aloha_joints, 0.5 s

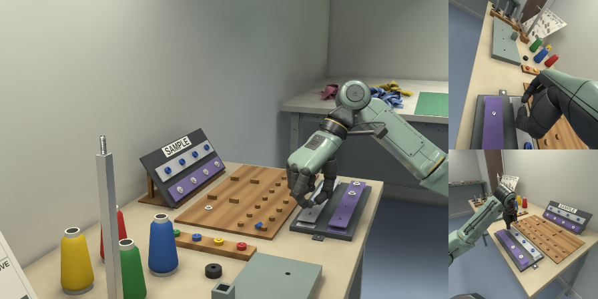R joints 4 13 114 32 -104 -46, 558 78 850, 1 0 -100, 57 82 0, 4, tips 22 38 129, 25 68 131, 8 53 80, -13 50 71. Torso joints 575. Camera 345 1061 1272, 38 -88 -28, -92 -39 -1
[0.079, 0.227, 1.997, 0.563, -1.809, -0.794, 0.03, 0.022, 0.038, 0.129, 0.025, 0.068, 0.131, 0.008, 0.053, 0.080, -0.013, 0.050, 0.071, 0.575]

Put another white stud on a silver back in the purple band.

[0.107, 0.109, 2.125, 0.607, -1.868, -0.851, 0.00, 0.023, 0.042, 0.127, 0.025, 0.064, 0.130, 0.008, 0.053, 0.080, -0.013, 0.050, 0.071, 0.575]
